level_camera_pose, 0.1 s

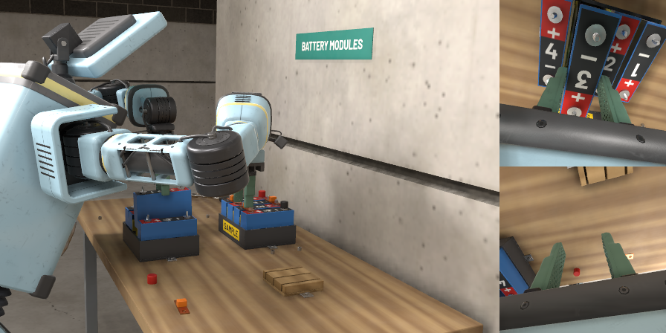R -7 299 1268, -1 100 -1, 42 0 -91, 48. L -222 326 1482, 3 100 2, -42 0 91, 40. Base. Camera 495, 0 17 98, 100 -3 0
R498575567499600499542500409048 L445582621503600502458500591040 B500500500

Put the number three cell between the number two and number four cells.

L444584621503600502458499591000
